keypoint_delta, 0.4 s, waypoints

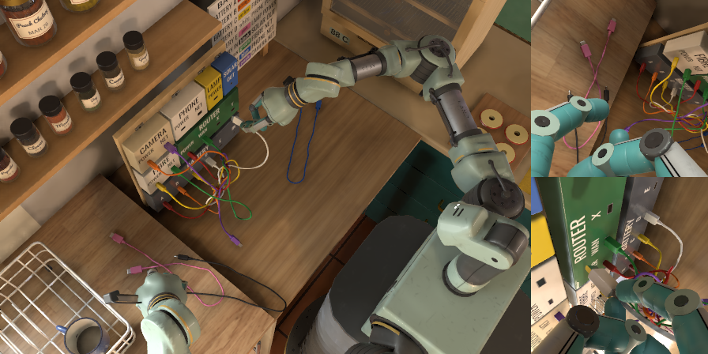R -20 1081 688, -71 71 -4, 47 43 -78, 13, tips 0 27 100, 8 0 144, -8 0 144. L -197 1035 290, -28 77 57, -34 -64 69, 28, tips 0 -29 102, 16 -9 146, -16 -10 147. Base. Camera 1333, 2 89 45, 100 -2 0

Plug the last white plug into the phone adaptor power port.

R487507498470451453463441455t500500500i486497492m514497492 L500500500t500500499i500500500m500501500 B500500500
